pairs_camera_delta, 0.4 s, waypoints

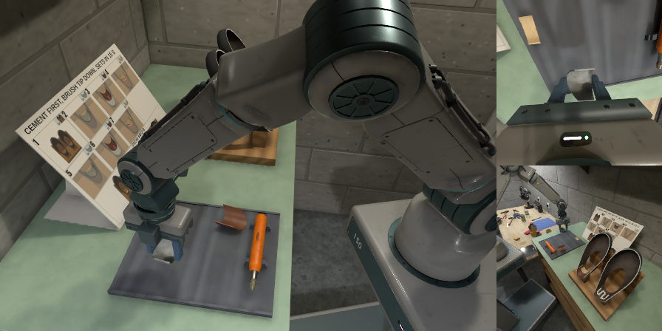R -164 167 682, -4 74 67, 96 21 -17, 47. Camera 665, 4 -75 -66

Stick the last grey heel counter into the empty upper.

position x=+61 y=-72 z=+39 rotation rx=-1.0 ry=+19.3 rz=+17.1 grip=-5
